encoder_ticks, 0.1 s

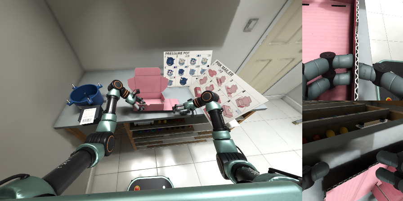R joints 17 19 94 54 -96 -83, 539 -212 832, 18 57 -80, -11 82 56, 56, tips 0 -37 135, 12 36 136, -12 36 136. L joints 38 -6 66 43 -107 19, 569 20 862, -15 -70 -69, -98 2 19, 0, tips 0 10 129, 12 -5 130, -12 -5 130. Torso joints 662. Base. Head -3 48. Camera 132 -5 1421, 67 -3 -75, -5 -100 0
2247,2266,3121,2668,954,1108,56,0,-37,135,12,36,136,-12,36,136,2479,1977,2800,2535,835,2266,0,0,10,129,12,-5,130,-12,-5,130,662,0,0,2048,2015,2595

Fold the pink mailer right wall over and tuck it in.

2300,2242,3048,2641,954,1079,57,0,-37,135,12,37,136,-12,36,136,2496,1979,2778,2541,828,2277,0,0,2,123,12,2,126,-12,3,126,661,0,0,2048,2015,2595
